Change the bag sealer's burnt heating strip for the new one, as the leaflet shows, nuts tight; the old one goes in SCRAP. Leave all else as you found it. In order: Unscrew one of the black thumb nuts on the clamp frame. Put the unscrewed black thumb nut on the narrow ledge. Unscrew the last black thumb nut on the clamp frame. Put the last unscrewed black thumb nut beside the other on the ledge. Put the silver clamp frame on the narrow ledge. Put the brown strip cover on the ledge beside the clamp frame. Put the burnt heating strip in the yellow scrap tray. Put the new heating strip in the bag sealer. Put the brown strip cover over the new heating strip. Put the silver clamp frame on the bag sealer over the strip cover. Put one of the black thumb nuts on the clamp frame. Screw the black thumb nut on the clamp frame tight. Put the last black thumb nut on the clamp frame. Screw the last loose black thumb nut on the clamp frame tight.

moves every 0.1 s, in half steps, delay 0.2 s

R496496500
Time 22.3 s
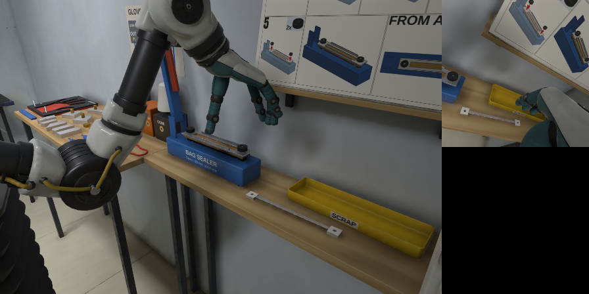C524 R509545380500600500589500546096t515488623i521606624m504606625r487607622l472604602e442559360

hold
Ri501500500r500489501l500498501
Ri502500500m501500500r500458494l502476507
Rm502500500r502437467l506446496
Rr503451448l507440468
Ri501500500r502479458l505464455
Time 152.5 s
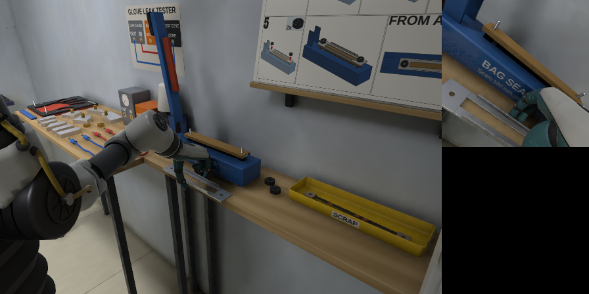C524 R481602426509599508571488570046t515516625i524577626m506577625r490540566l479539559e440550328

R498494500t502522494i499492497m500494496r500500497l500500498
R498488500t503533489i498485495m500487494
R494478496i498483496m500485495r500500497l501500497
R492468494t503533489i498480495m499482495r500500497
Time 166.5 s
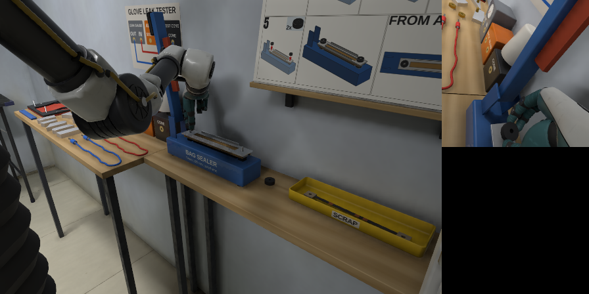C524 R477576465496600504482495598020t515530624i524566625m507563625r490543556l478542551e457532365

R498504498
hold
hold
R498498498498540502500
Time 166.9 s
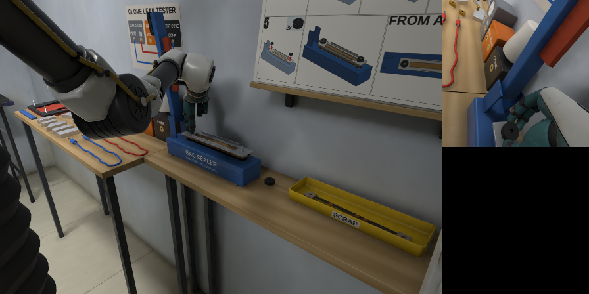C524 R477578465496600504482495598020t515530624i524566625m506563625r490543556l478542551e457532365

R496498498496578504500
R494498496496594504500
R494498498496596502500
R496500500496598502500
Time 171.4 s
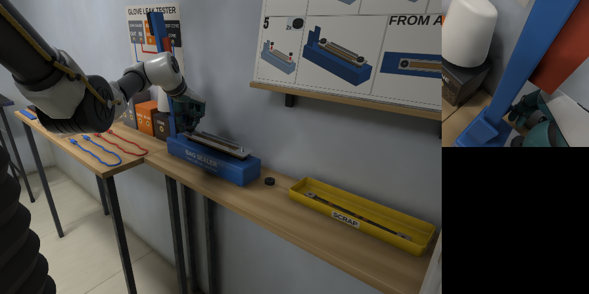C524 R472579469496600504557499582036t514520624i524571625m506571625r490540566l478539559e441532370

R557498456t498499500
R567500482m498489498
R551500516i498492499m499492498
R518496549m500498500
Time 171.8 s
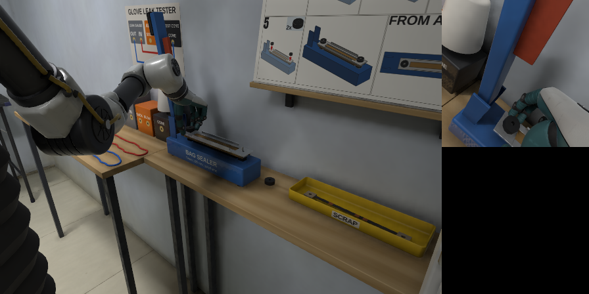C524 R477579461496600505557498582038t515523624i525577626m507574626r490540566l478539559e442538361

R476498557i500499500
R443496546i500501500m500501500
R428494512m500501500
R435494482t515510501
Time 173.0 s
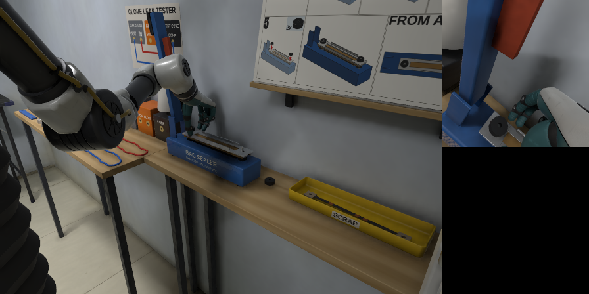C524 R482579465495600505557499582034t516521624i524571626m506570625r490540566l478539559e446534366

R431494518m500501500
R432494486t514508501
R468496455t510510500
R508500438t502503500
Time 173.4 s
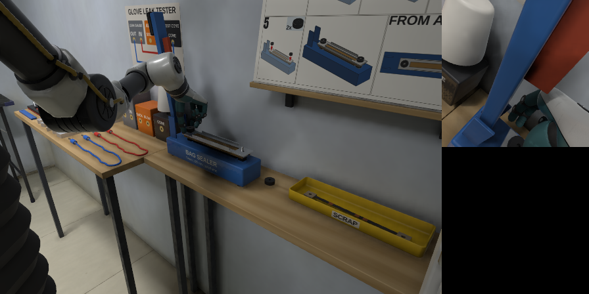C524 R473579470495600504557499582038t512518625i524571625m506571625r490540566l478539559e441531370

R548498450t499500500
R569500470m498491498
R560500506m498488497
R531498541i498494499m500497499
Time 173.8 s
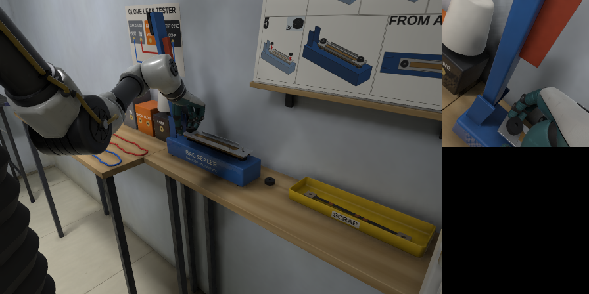C524 R476579462496600505556498583038t516523625i526577626m507576626r490540566l478539559e441538362

R488496556i500499500
R452496552t499500500m500502501
R431494522
R428494492t513506501
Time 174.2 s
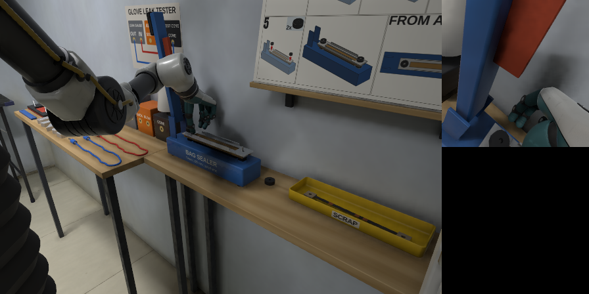C524 R481579468496600504557499582036t507519624i524571625m506570625r490540566l478539559e446532369

R461494461t514511500
R502498440t503503500
R542498447t499500500
R567500466m499493498
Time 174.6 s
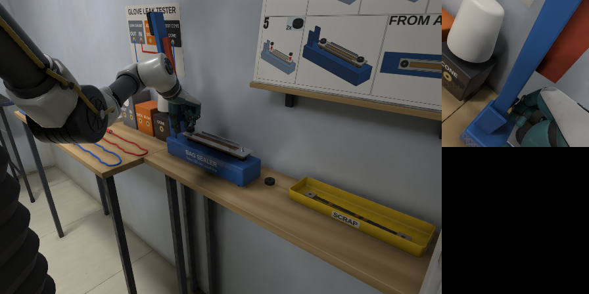C524 R470579465496600505557498582035t517523625i524571626m506574626r490540566l478539559e439535366

R562502500m499488497
R535498537i498493499m500496499
R494496556i499498499m500499500
R458496553i499500500
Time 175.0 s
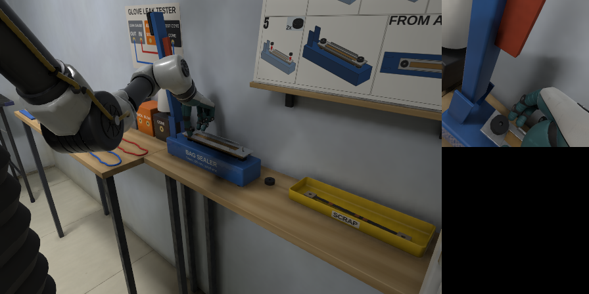C524 R482579464495600505557499582034t517522625i524571626m506570625r490540566l478539559e446535365

R433496526i500501500m500501500
R426496496t512506500
R455494465t514511500
R496498440t503504499
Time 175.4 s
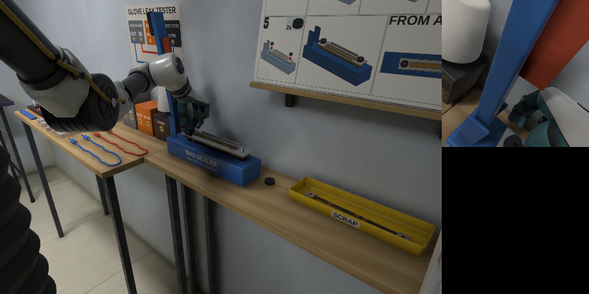C524 R474579469495600504557499582039t510517625i523571625m506571625r490540566l478539559e442531370

R538498445t499500500
R565500462
R564500496m498487498
R541498531i498493499m499495499
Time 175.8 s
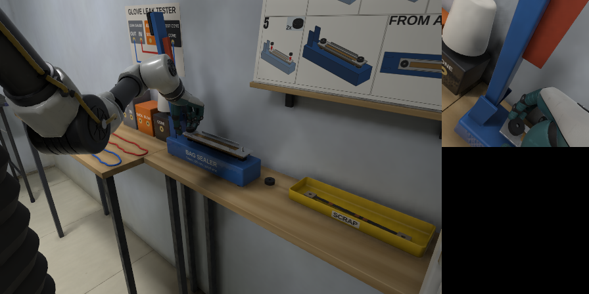C524 R477579461496600505556498582038t516523624i525578626m507574625r490540566l478539559e443538361

R500496554m499499500
R464498555m500501500
R445496526
R444496494t510505501m501501501
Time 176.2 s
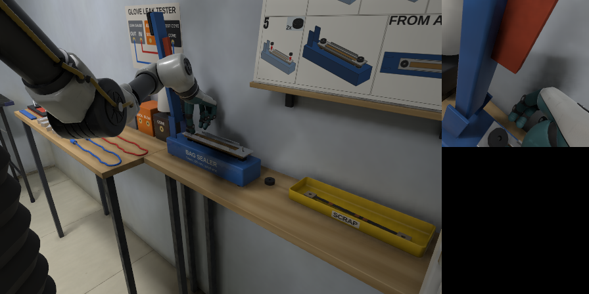C524 R481579468496600504557499582038t506518624i523571625m506570625r490540566l478539559e445531370

R475496479t515510501
R509496476t505506499
R519496483t500501500
Rt498499500
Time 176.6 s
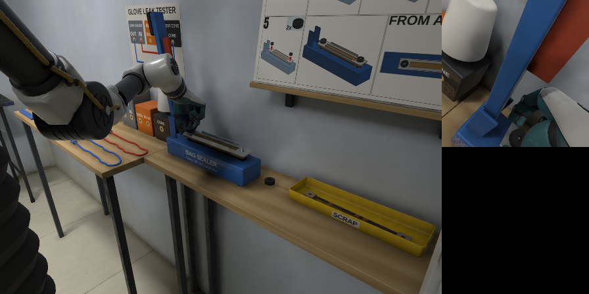C524 R474579467496600504557499582033t517523625i523571625m507571626r490540566l478539559e441534368

hold
hold
hold
hold
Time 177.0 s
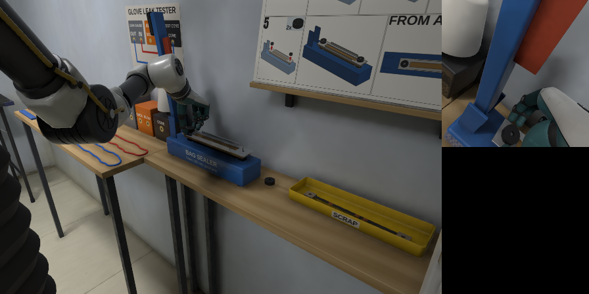C524 R477579465495600505557499582033t515523624i523571625m507571626r490540566l478539559e443535366

R521496481
R541496473
R532496501
R501494542
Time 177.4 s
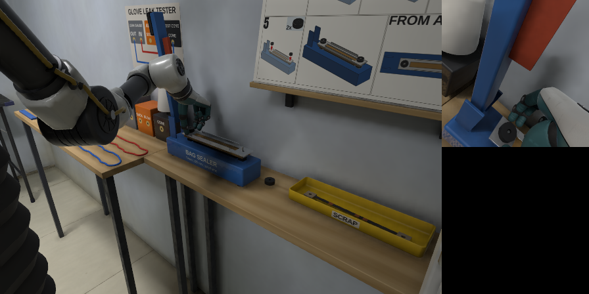C524 R481579463496600504557499582033t515523624i523571625m507571626r490540566l478539559e446536363

R466496551t498500500
R437496536
R428496502t510506500
R443494472t515511500i500501500
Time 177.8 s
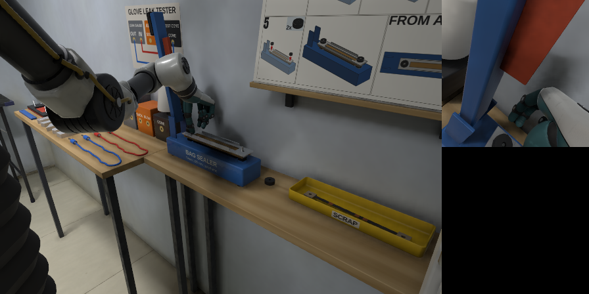C524 R479579469496600503557499582041t503515624i523571625m507571626r490540566l478539559e445531370

R488500444t505505500
R530498439t500501500
R561498460t498499500
R568500486i500499500m497488497
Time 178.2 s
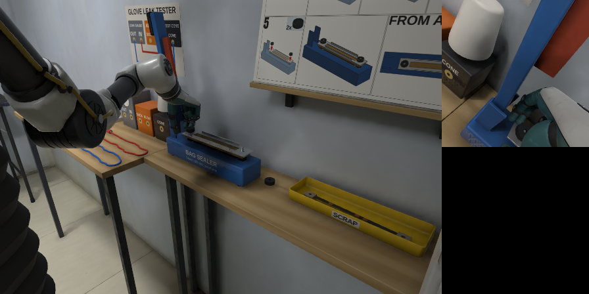C524 R472579463496600506557498582038t517523624i524572625m509581628r490540566l478539559e440538362

R545500523i498492500
R510496554m499499499
R472496557t497502500i500499500
R441496540m500501501
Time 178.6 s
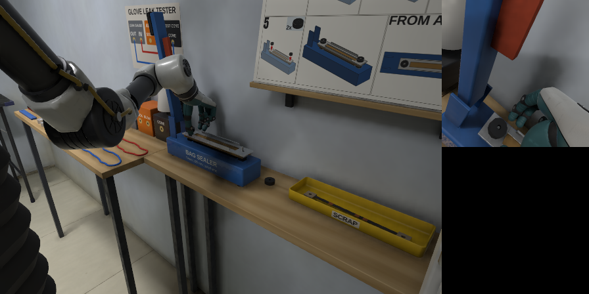C524 R482579464495600505557499582034t517521624i523571625m506570625r490540566l478539559e446536364

R428496508t507506500
R441494478t514511500i500501500
R484498446t505506500
R522498437t501501500
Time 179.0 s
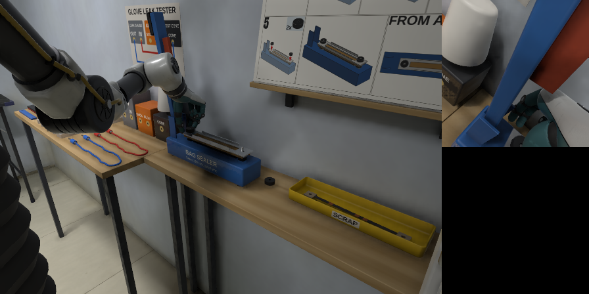C524 R471579468496600504557499582034t515522624i524571625m506571626r490540566l478539559e439534368

R557498456t499499500
R567502482m499489497
R551500516t499499500i498493499m500492497
R518496549m500499499
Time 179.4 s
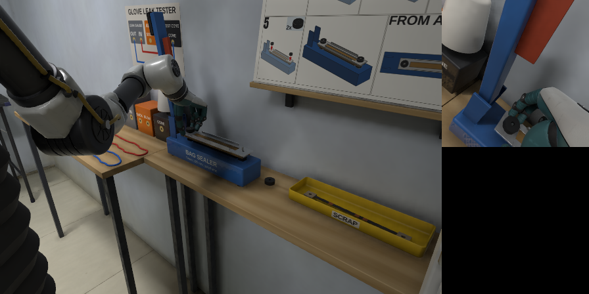C524 R477579461496600505557498582037t516523624i525577626m506574626r490540566l478539559e442538361

R478496559t498502500
R443496546t500509498i500496499m500497499r500500498l500500499
R428496512t506504500i500500501m500501501r499500500l501500500
R433496482t516508501i500501500r500500501
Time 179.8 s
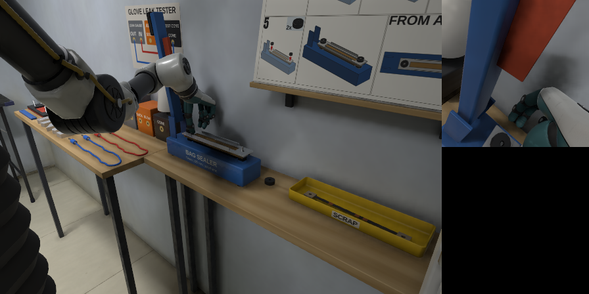C524 R480579469496600503557499582038t505517624i523571625m506570624r490540566l478539559e445532369

R474498455t511507500r500500501l500500501
R516498439t502501500i500501500
R552498452t498499500
R569500476m498490498
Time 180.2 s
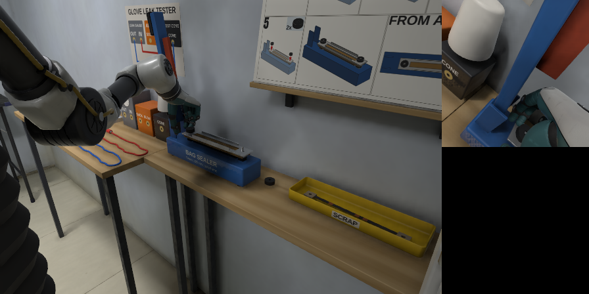C524 R470579465496600505557498582035t518524624i523571625m507576626r490540566l479539560e438536365

R556500510i498494499m499490497
R524496545m500498499
R482496559i500499500m500499500
R448496550m500501501
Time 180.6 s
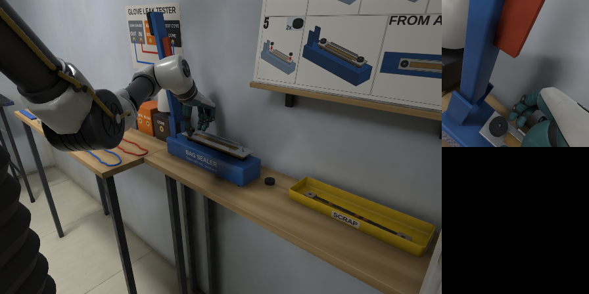C524 R482579463495600505557499582034t517521624i524571625m506570624r490540566l478539560e446536363

R431496516t505504500
R432496486t515508501m500501500
R465496457t514511500m500501500
R508498440t503503500
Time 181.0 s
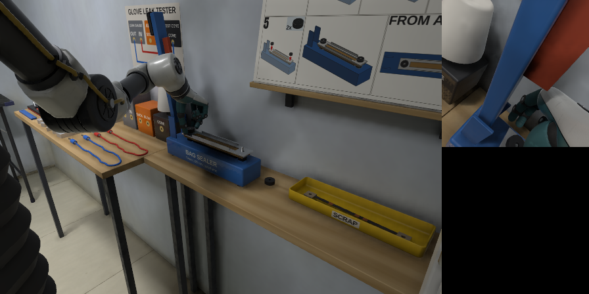C524 R472579469496600504557499582035t514521624i524571625m506571625r490540566l478539560e439533369

R548496450t499499500
R571500470t497498500m498492498
R562500504m498488497
R531498539i498495499m500496499
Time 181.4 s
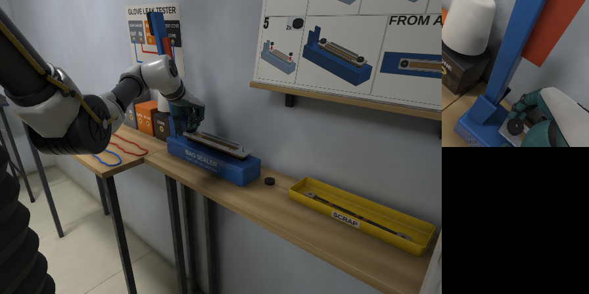C524 R475579462495600506556498583039t517523624i526577626m507577626r490540566l478539560e441538362

R488494556m500499500
R452496552m500501501
R431496522t503503500i500501500
R428496492t513507501
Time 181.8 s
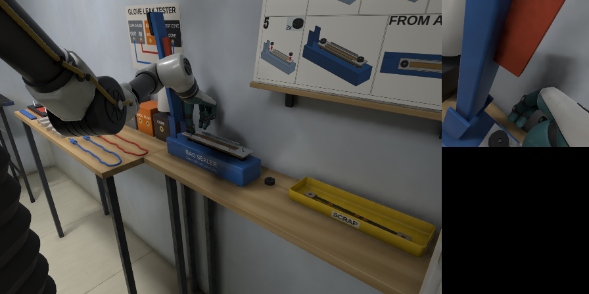C524 R480580469496600503557500582039t503517623i523571625m506570625r490540566l478539560e444531370

R457496461t516511501
R502498440t504503500
R544496447t499500500
R571500466
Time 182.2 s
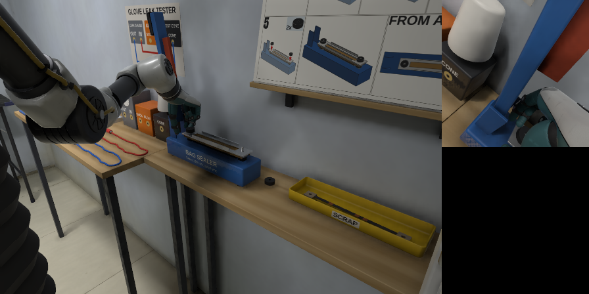C524 R470579464495600506556498583036t517524624i523572625m508577627r490540566l478539560e439537363

R566500498i500499500m497487497
R541500533t499499500i498494500m499495499
R496496556
R460494555m500501500
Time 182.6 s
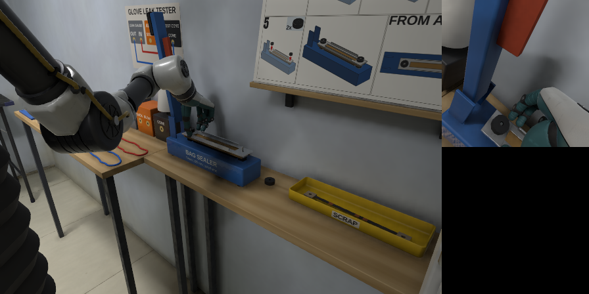C524 R481580462495600505557499582035t517521625i524572625m506570625r490540566l478539560e446537362

R437494532t500514499
R436494498t502516498
R463496461t503513498
R498496438t501502500
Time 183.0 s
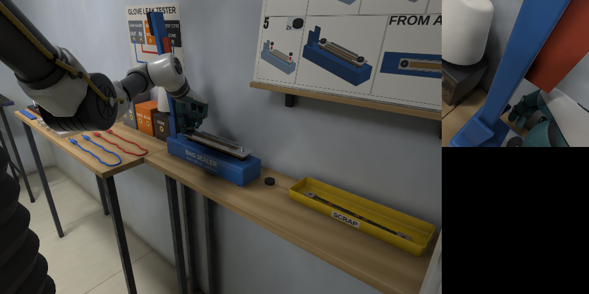C524 R472579470495600504557499582033t514523624i523571626m506571625r490540566l478539560e440532369

R536496443t501497501
R563500462t500496501
R566502496m498487497
R547500528i497493499
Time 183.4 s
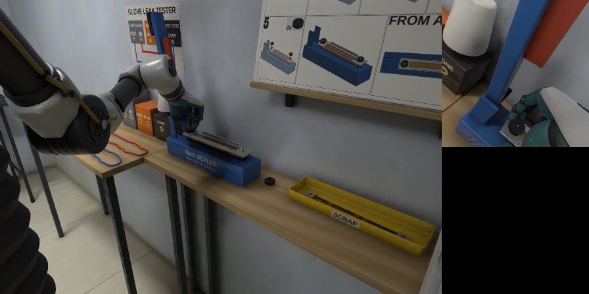C524 R474579462495600506556498583038t515524624i526575626m507580627r490540566l478539560e441538362

R502496554m500499500
R468494557m500501501
R449494530t500512499m500502501
R454494496t502515499
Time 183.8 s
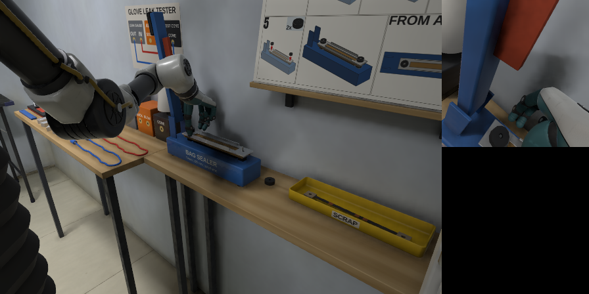C524 R481580467495600504557500582044t514511625i523571626m506570624r490540566l478539560e446533367

R481496477t504515498
R511496474t502504499
R517494483t501498500
R508494494t500496501
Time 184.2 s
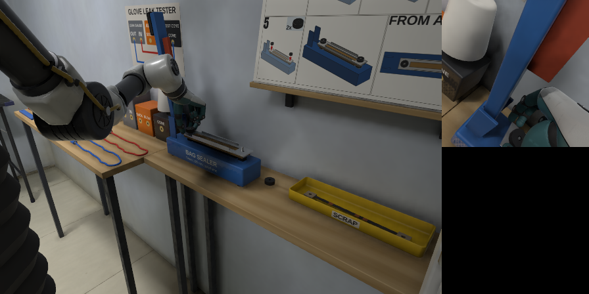C524 R474580467496600504557499582030t515526624i523571626m506571625r490540566l478539560e441534367

hold
hold
hold
hold
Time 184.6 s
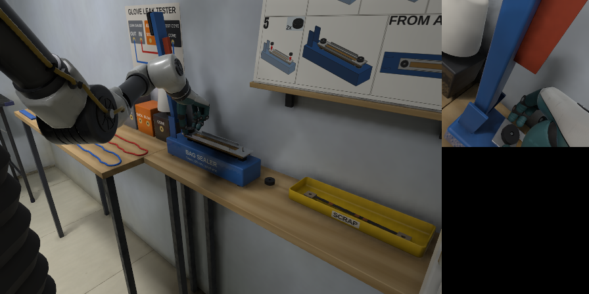C524 R477579465495600505557499582034t515522624i523571626m506571625r490540566l478539560e443535366

R498498496502470498500
R498498496502442498500
R502496496504430496500
R500494498504432498500
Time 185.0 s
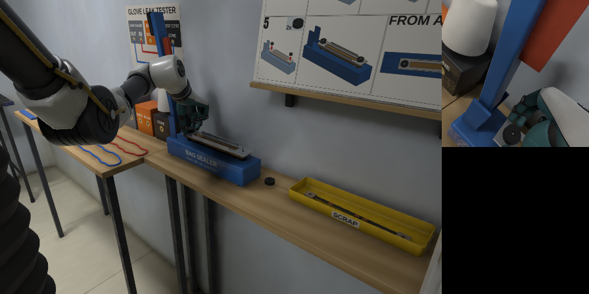C524 R476580465496600504540498592034t515522624i523571626m506571625r490540566l478539560e446535364

R498494500502454498500
R500494500t498501500
hold
R500496498502500500500t496503499
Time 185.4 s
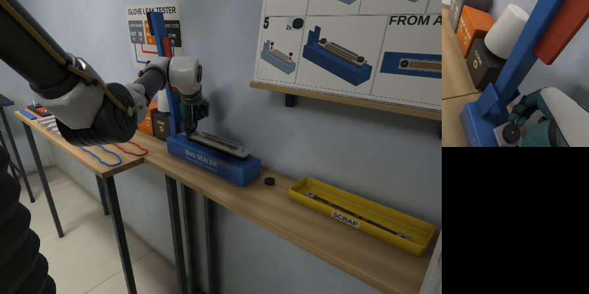C524 R476580465496600504508497600036t517520625i523571626m506572625r490540566l478539560e451535364

hold
Rt496503499
R502494500t497501500i501494500m500494500
Rt498504499i500498499m500498499
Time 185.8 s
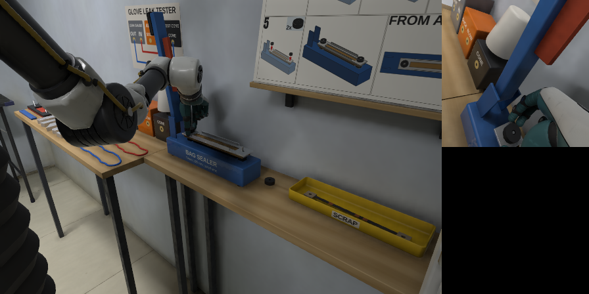C524 R476580465495600504508496600035t517521624i523571626m506572625r490540566l478539560e452535363

Rt499517496i499493498m500494497r500500498l501500498
Rt501532490i498488496m500489495r500500497
Rt502542483i498483494m500484493r500500497l501500497
Rm499486494r500500497
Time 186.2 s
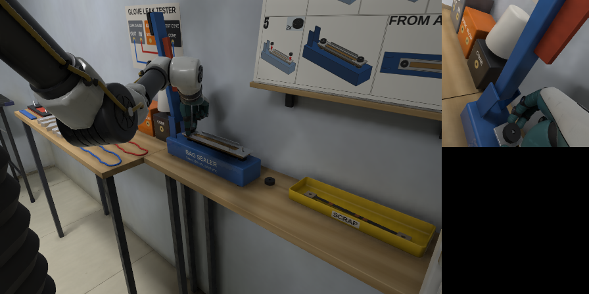C524 R476580465495600504508496600029t518522624i523566625m506566623r490540565l479539559e452535363

Rt502542482i498481494m499484494r500500497l500500498
Rt502542482i498481494r500500497l500500498
Rr500500497l500500498
R500494502t502543481m500485494r500501497l501501498
Rr500501497l501501498
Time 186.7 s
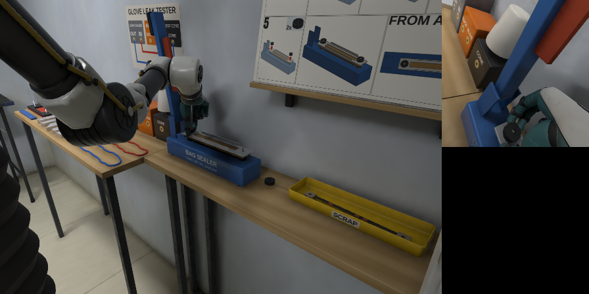C524 R476580465495600504508497600026t518523625i524564624m505564623r490540561l479539555e452534364

Rl500501498
Rr500501498
Rl500501499
Rr499501499l500501499
Rt502543481r499502499
